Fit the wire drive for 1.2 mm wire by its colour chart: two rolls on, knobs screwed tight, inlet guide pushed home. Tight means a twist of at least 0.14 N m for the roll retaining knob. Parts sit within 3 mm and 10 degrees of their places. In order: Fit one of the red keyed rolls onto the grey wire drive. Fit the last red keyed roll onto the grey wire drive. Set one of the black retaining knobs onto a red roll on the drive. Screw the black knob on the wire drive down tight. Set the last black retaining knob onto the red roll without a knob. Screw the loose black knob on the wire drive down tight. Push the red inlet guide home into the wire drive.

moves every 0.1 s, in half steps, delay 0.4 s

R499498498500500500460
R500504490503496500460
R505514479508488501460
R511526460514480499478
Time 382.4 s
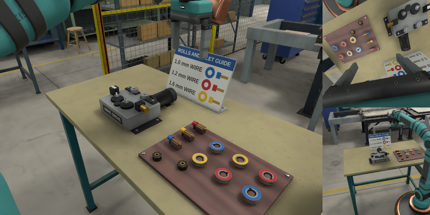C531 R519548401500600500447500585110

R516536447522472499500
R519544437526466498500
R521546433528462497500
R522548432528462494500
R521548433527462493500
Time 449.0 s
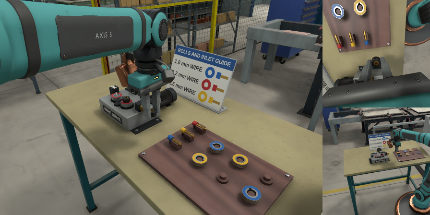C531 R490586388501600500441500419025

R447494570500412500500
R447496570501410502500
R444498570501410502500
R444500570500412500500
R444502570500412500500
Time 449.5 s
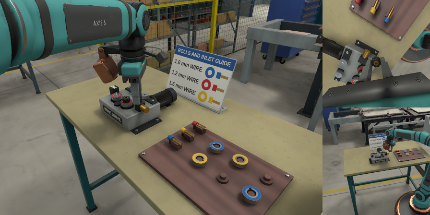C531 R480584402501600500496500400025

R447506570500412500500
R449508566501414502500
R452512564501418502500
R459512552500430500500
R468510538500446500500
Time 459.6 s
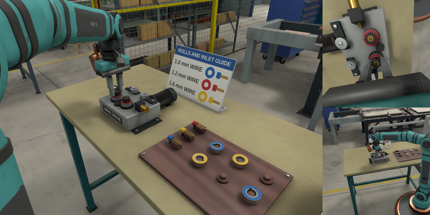C531 R458594432500600500420500440025

R499496498500642500500
R499498498500642500500
R500498497500642500500
R500498497500642500500
R500498497500642500500
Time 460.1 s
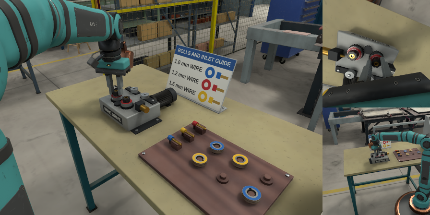C531 R458594432500600500408500539025

R500496497500642500500
R500496497500642500500
R500498497500644500500
R500498497500644500500
R500498497500642500500
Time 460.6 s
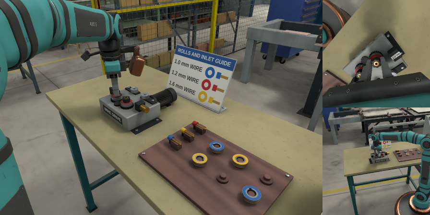C531 R458594432500600500497500600025

R500496497500642500500
R500496497500634500500
R500496497500596500500
R500496497500552500500
hold
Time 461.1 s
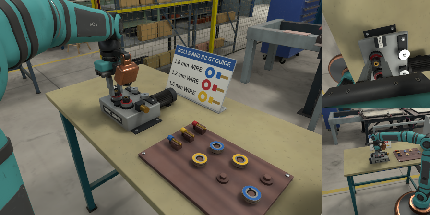C531 R458594432500600500585500553025

hold
hold
hold
R500496497500454500510
R500496497500406500508
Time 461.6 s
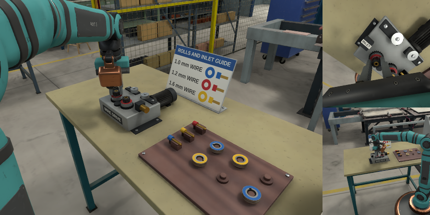C531 R458594432500600500599500512025

R500498497500370500500
R498498497502360499500
R498498497502358499500
R498498497502358499500
R500498497500358500500
R500498497500358500500
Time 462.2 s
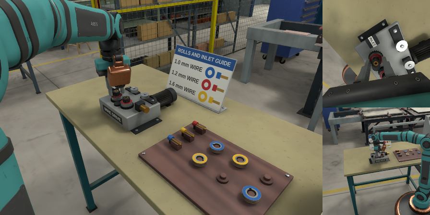C531 R458594432500600500580501559033

R500496497500356500500
R499496498502356499500
R499496498502358499500
R499498498500358500500
R500498497500358500500
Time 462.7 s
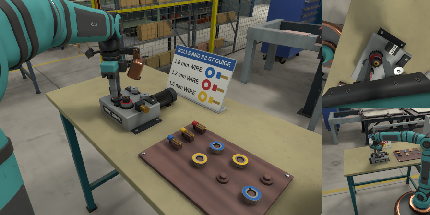C531 R458594432500600500489500599033

R500498497500358500500
R500496497501358502500
R498496497501358502500
R499498498500358500500
R499498498500358500500
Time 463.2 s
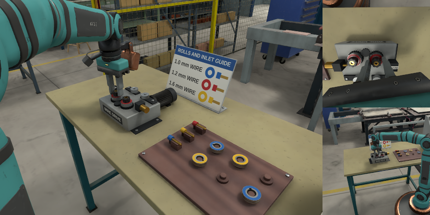C531 R458594432500600500409500540033

R500498497500358500500
R500496497500358500500
R500496497500356500500
R499498498500356500500
R499498498500358500500
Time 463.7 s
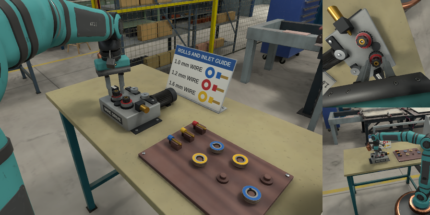C531 R458594432500600500419500441033

R499498498500358500500
R500496497500358500500
R500496497500358500500
R500498497500358500500
R499498498500366500500
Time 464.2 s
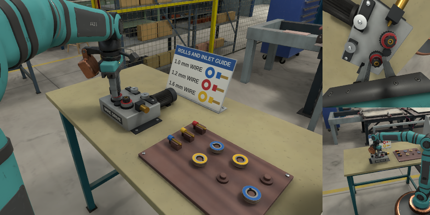C531 R458594432500600500510500401033

R498498497500404500500
R498498497499448498500
hold
hold
hold
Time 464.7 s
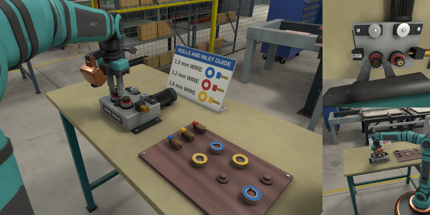C531 R458594432500600500586501449033

R500496497500548500467
R500496497501594502500
R499496498501630502500
R499498498500640500500
R499498498500642500500
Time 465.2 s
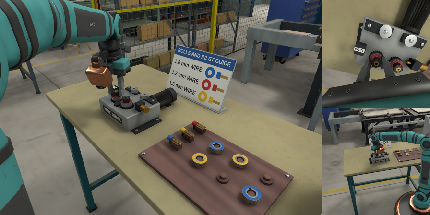C531 R458594432500600500595500469033

R500498497500642500500
R499498498502642499500
R499498498502642499500
R499498498502642499500
R499498498502642499500
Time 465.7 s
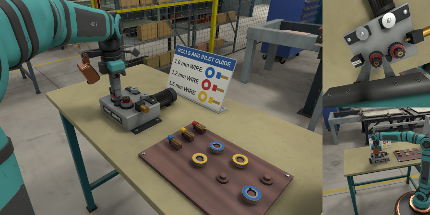C531 R458594432500600499542500409025

R500498500502642499500
R500498500502642499500
R500498500502642499500
R500498500502642499500
R500498500500644500500
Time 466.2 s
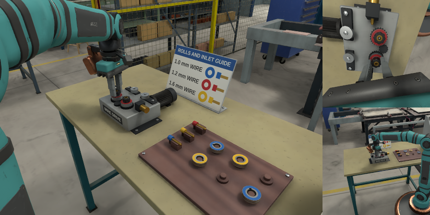C531 R458594432500600500434500424025

R500498500500644500500
R500498500499644498500
R500498500499642498500
R500498500500642500500
R500498500500642500500
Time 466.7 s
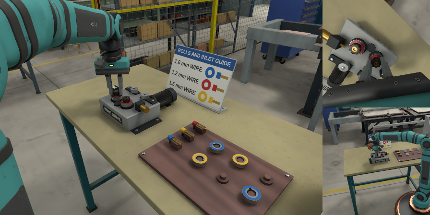C531 R458594432499600500402499519025

R500498500500642500500
R502498499500642500500
R502498499498642501500
R502498499498642501500
R502498499498642501500
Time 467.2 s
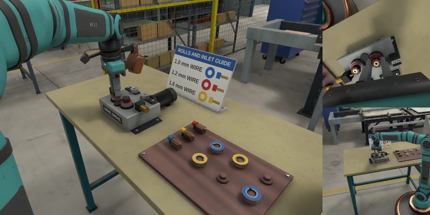C531 R458594432500600501467499594025

R502498499498644501500
R500498497498644501500
R500498497500636500500
R500498497500596500500
hold
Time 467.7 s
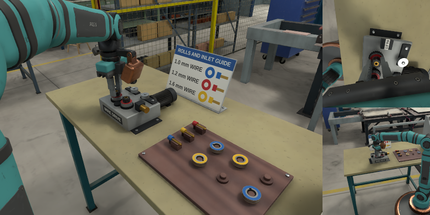C531 R458594432500600501565499576025

R500498497501516502500
hold
hold
hold
R500498497500454500510
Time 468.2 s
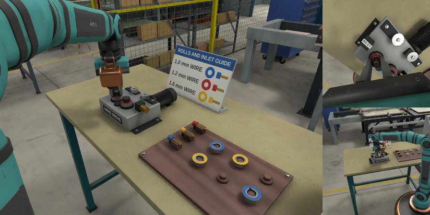C531 R458594432501600500599499513025

R500498497500406500508
R499496498500370500500
R499496498501360502500
R499496498500358500500
R500498497500358500500
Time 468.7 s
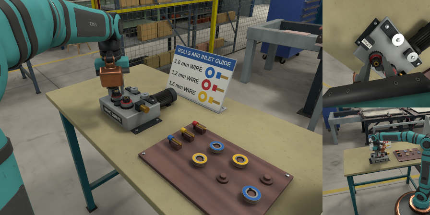C531 R458594432501600500595499533033

R499498498500356500500
R499498498500358500500
R499496498500358500500
R499496496500358500500
R499496496500356500500
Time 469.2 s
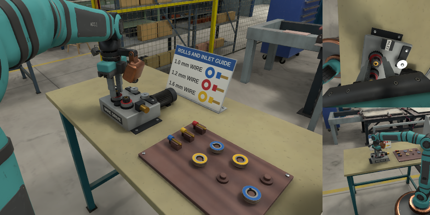C531 R458594432500600500520500598033

R500498497500356500500
R499498498503358500500
R499498498501358502500
R500498497501358502500
R500498497500358500500
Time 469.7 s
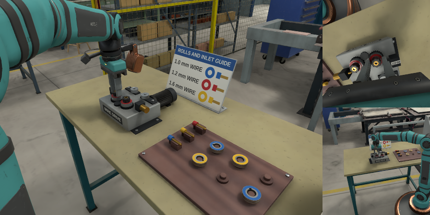C531 R458594432500600500433500574033

R500498497500358500500
R498496497500358500500
R499496498500358500500
R499496498500358500500
R500498497500358500500
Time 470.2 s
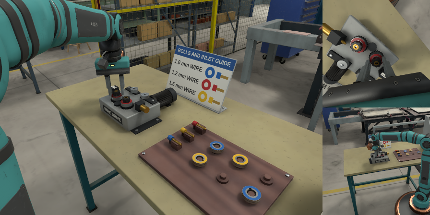C531 R458594432500600500402500479033

R500498497500358500500
R500498497500358500500
R499496498500356500500
R499496498500356500500
R499496498500358500500
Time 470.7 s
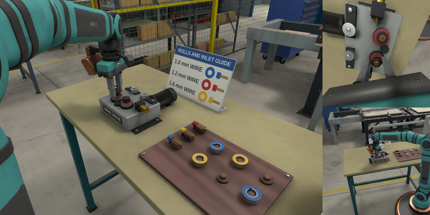C531 R458594432500600500479500402033

R500498497500358500500
R500498497500366500500
R499498496500404500500
R498498497500448500500
hold
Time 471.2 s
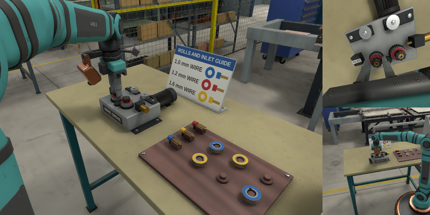C531 R458594432500600501567500425033

hold
hold
R500496497
hold
hold
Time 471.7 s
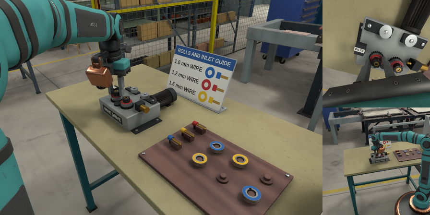C531 R458594432500600500595500470033

R500496497
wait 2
R499496498500546500467
R499496498500594500500
R499498498500630500500
R500498497500640500500
R500498497500642500500
R499498498500642500500
R499498498500642500500
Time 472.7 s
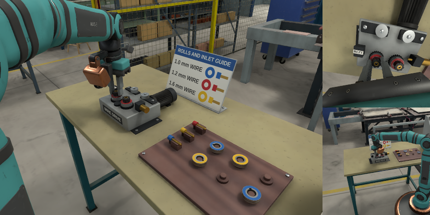C531 R458594432500600500587501450025

R499498498500642500500
R499498498500644500500
R499498498500644500500
R500498500500642500500
R500498500500642500500
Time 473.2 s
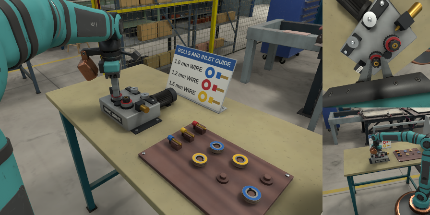C531 R458594432500600500491500400025

R500498500500642500500
R500498500501644502500
R500498500501642502500
R500498500501642502500
R500498500501642502500
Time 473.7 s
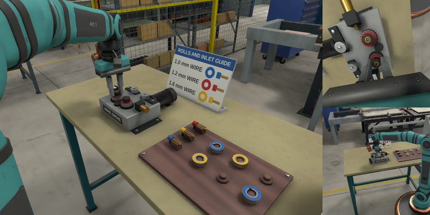C531 R458594432500600500414500448025

R501498502501644502500
R501498502501644502500
R503498500503642500500
R503498500503642500500
R503498500502642499500
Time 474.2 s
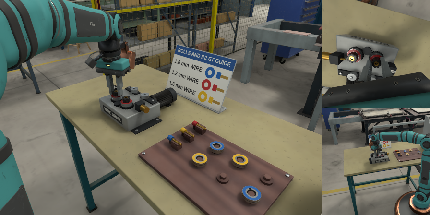C531 R458594432500600500412500548025

R502498499502644499500
R502498499502642499500
R502498499502642499500
R503498498502642499500
R503498498502644499500
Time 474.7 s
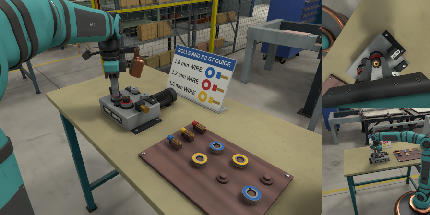C531 R458594432500600499508501600025

R503498498500636497500
R503498498500596497500
R502498496500550497500
hold
hold
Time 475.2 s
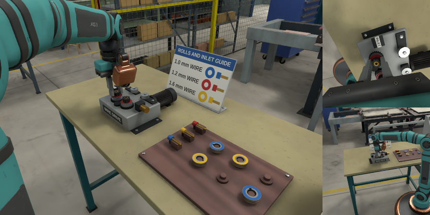C531 R458594432499600500585501552025

hold
R500496497500454497510
R500496497500408497508
R500496497500370497500
R500498497502360499500
